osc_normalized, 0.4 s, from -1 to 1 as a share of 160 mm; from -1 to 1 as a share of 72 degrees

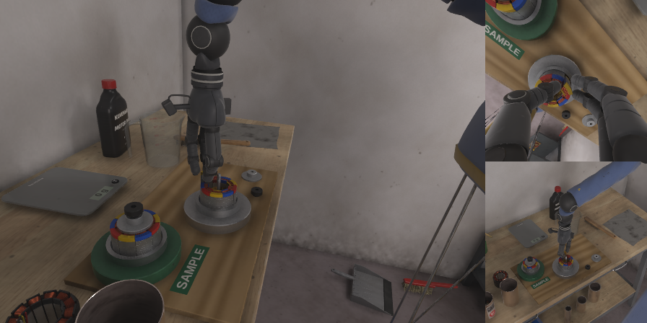R 702 58 112, 1 0 -100, 65 -76 1, 19, tips 0 -21 177, 15 18 177, -15 22 178. Camera 494 572 399, 21 -88 -43, -96 -27 7

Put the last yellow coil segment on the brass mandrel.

[-0.004, 0.003, -0.025, 0.000, 0.000, 0.000, 0.98, 0.000, 0.005, -0.004, 0.000, -0.013, -0.003, 0.000, -0.007, -0.005]
